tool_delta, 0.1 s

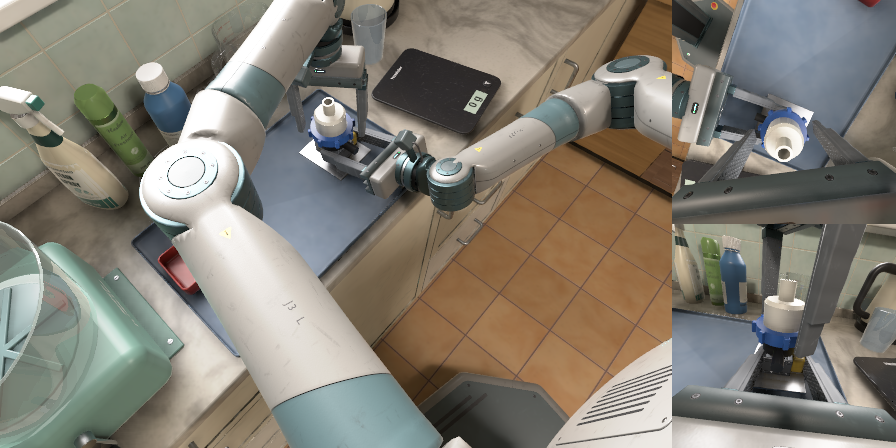R -47 677 564, -72 30 62, 66 0 76, 66. L -60 619 561, 0 100 0, -99 0 16, 104. Base. Camera 1650, -7 87 49, 100 8 0

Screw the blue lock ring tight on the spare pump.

R501500499500500500490 L500500500500500500460
